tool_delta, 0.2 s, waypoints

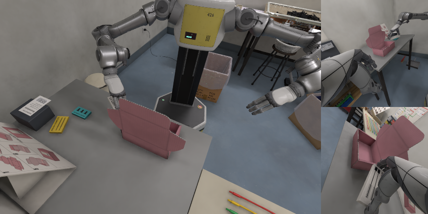R -168 590 544, -12 99 -10, 52 -2 -85, 104, tips 8 -20 128, 25 121 130, 7 121 130, -11 121 127. L 465 523 509, -37 91 20, 81 21 54, 54, tips 13 -16 134, 25 -86 136, 6 -86 135, -11 -86 131. Base. Camera 1484, 5 74 67, 100 -6 0

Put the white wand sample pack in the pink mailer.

R527545497496501482500t499520505i499488504m500495501r500497501 L500500500500500500501t500500500i500500500r500499500 B500500500
